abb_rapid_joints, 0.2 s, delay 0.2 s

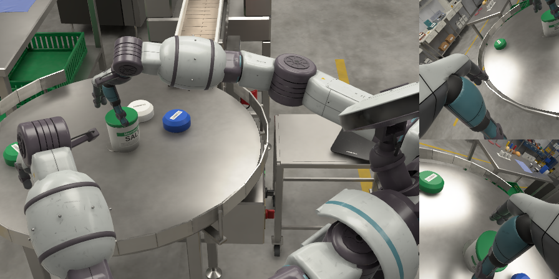R joints 134 -7 -80 46 60 -81 55, 961 223 1045, 0 -1 -100, 100 -3 0, 119, tips 21 -14 151, 30 128 154, 6 130 155. L joints 140 86 -70 101 88 -88 15, 634 589 1153, 0 0 -100, -100 0 0, 119, tips 22 14 152, 30 -130 154, 6 -130 154. Torso joints 293. Camera -367 939 2021, 62 -51 -60, -66 -75 -4
T_ROB_R: MoveAbsJ [134.0,-6.8,-80.3,46.2,59.8,-80.9,54.8], vmax, fine, tool0;
T_ROB_R: g_MoveTo 119.0;
T_ROB_R: Set_thumb [21.3,-13.7,151.5];
T_ROB_R: Set_index [29.6,127.9,154.2];
T_ROB_R: Set_middle [5.5,129.8,154.7];
T_ROB_L: MoveAbsJ [140.2,85.9,-70.5,100.8,88.0,-87.6,14.7], vmax, fine, tool0;
T_ROB_L: g_MoveTo 119.0;
T_ROB_L: Set_thumb [21.5,13.6,151.9];
T_ROB_L: Set_index [29.9,-129.6,153.6];
T_ROB_L: Set_middle [5.8,-130.1,154.5];
Set_torso [293.0];

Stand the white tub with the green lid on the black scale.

T_ROB_R: MoveAbsJ [135.5,-5.1,-83.0,47.3,63.6,-78.6,52.9], vmax, fine, tool0;
T_ROB_R: Set_index [29.7,130.0,153.9];
T_ROB_R: Set_middle [5.5,130.0,154.7];
T_ROB_L: MoveAbsJ [140.6,85.8,-70.2,100.6,88.0,-88.1,14.7], vmax, fine, tool0;
Set_torso [289.3];
